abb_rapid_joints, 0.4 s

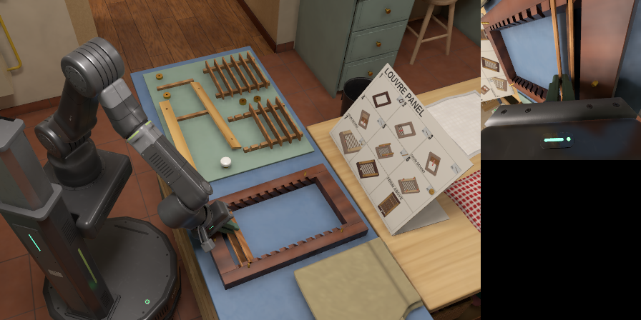R joints 110 42 84 52 43 -4, -57 -554 919, 39 -51 -77, -47 61 -64, 5. Torso joints 451. Base. Camera -695 -747 2001, 62 17 -76, 27 -96 0
MoveAbsJ [110.0,41.9,84.0,51.9,43.1,-3.8], vmax, fine, tool0;
g_MoveTo 4.8;
Set_torso [451.5];
Set_base [0.0,0.0,0.0];

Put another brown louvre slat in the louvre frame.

MoveAbsJ [109.5,42.9,83.6,52.3,42.5,-3.9], vmax, fine, tool0;
g_MoveTo 19.8;
Set_base [0.1,0.0,0.0];
